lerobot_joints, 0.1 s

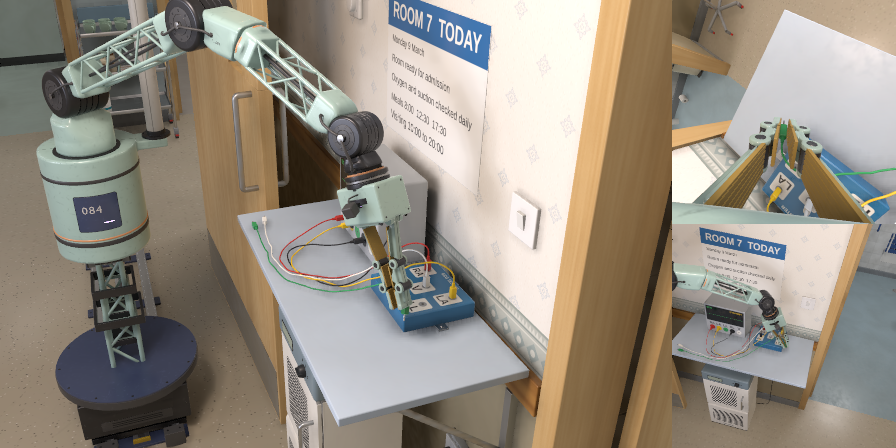R joints -31 62 54 -9 40 -77, 1053 575 107, 40 12 -91, -83 -37 -41, 12. Torso joints 214. Camera 2124 82 883, -84 28 -46, 33 94 -2
{"j1.pos": -31.0, "j2.pos": 62.3, "j3.pos": 54.4, "j4.pos": -9.0, "j5.pos": 39.8, "j6.pos": -76.8, "grip.pos": 7, "t1.pos": 214.4}

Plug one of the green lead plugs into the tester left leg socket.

{"j1.pos": -28.8, "j2.pos": 63.9, "j3.pos": 49.0, "j4.pos": 8.7, "j5.pos": 47.5, "j6.pos": -80.9, "grip.pos": 0, "t1.pos": 214.4}
